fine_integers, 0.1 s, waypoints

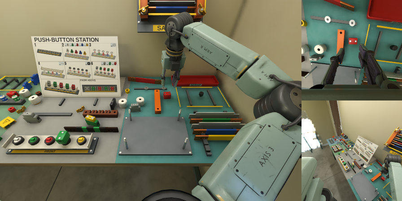R 739 146 118, 11 7 -99, 49 -87 -1, 41. Base. Camera 233 31 484, 67 27 -69, 38 -93 0
73930,14591,11850,-29937,-7858,-1931,4095,0,0,0

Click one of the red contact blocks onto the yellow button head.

74266,14296,11850,-29953,-7812,-1990,4097,-52,-5,-1
